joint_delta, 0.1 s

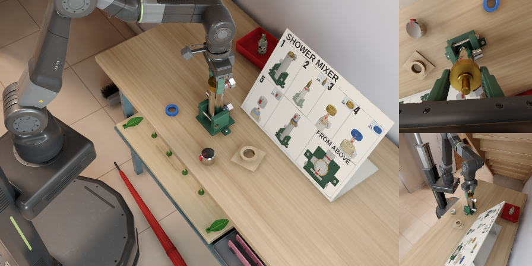R joints 38 36 69 0 76 -4, 447 -391 181, 0 1 -100, 56 83 0, 48. Torso joints 401. Camera -406 -968 1368, 47 35 -81, 60 -80 0

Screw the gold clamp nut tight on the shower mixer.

R500499502499495790490
